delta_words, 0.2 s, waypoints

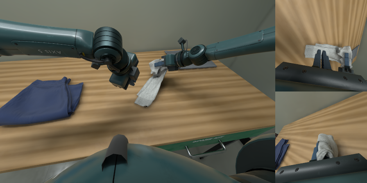R 107 304 499, -62 54 57, 78 36 51, 3. L -22 279 328, 21 87 44, 38 -49 79, 5. Base. Head -9 46. Camera 1192, 0 72 70, 100 0 0

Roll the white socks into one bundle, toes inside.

R right 0 tipaway 0 close 3 L right 24 down 17 away 5 tipaway 1 cw 1 open 3 B500500500 E500499
